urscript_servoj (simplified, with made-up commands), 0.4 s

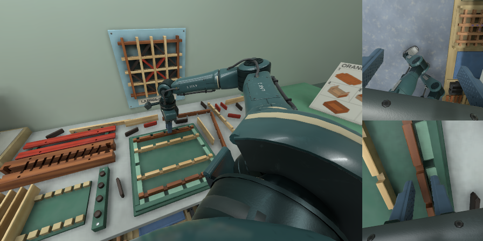R joints 103 69 -119 94 -85 73 -35, 450 -408 54, 1 3 -100, 85 -52 -1, 25. L joints 93 94 -87 128 -87 95 81, 309 387 146, 0 0 -100, 72 -69 0, 110. Torso joints 401. Base. Head -50 38. Camera 85 -66 491, 51 -60 -62, -77 -64 0
right: servoj([1.8057, 1.2000, -2.0739, 1.6463, -1.4821, 1.2671, -0.6154])
right: rq_move(197)
left: servoj([1.6216, 1.6329, -1.5127, 2.2337, -1.5100, 1.6578, 1.4126])
left: rq_move(0)
set_torso([0.401])
set_base([0.000, 0.000, 0.0000])
set_head([-0.8729, 0.6633])

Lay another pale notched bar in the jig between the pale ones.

right: servoj([1.8603, 1.3561, -2.0546, 1.6136, -1.5011, 1.3560, -0.4437])
right: rq_move(190)
set_base([0.000, 0.000, -0.0002])
